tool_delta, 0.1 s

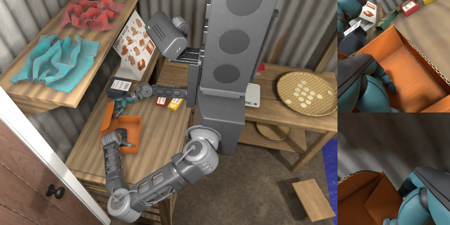R -319 1076 802, -39 35 -85, -91 -1 41, 13, tips 16 27 123, 16 65 125, 6 45 66, -10 42 59. L -264 1189 690, 0 100 1, -7 1 -100, 20, tips 15 -23 124, 15 -71 125, 7 -43 74, -10 -40 66. Base. Camera 1216, -1 80 60, 100 2 0

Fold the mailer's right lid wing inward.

R497498488503500499536t499474500i499522500m500501504r500499504 L503502512500500501501t496499500i500497501m500500500r500500500 B500500500
